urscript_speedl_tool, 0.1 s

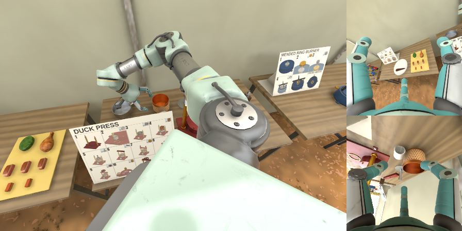R -157 544 517, 44 86 26, -25 -16 96, 80, tips 0 -48 146, 42 24 146, -41 24 147. L -456 82 -69, -47 29 83, 88 11 46, 142, tips 0 82 147, 71 -41 147, -71 -41 147. Base. Head -59 52. Camera 725, 0 79 61, 100 0 0

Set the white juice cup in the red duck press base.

speedl(in_tool([-0.187, 0.027, -0.068, -0.14, -0.45, 0.45]), a=5) # right
rq_move(111) # right
set_thumb([0.000, 0.000, 0.000]) # right
set_index([0.000, 0.000, 0.000]) # right
set_middle([0.000, 0.000, 0.000]) # right
speedl(in_tool([0.000, 0.000, 0.000, 0.00, 0.00, 0.00]), a=5) # left
rq_move(0) # left
set_thumb([0.000, 0.000, 0.000]) # left
set_index([0.000, 0.000, 0.000]) # left
set_middle([0.000, 0.000, 0.000]) # left
set_base([0.000, 0.000, 0.00])
set_head([0.00, 0.00])
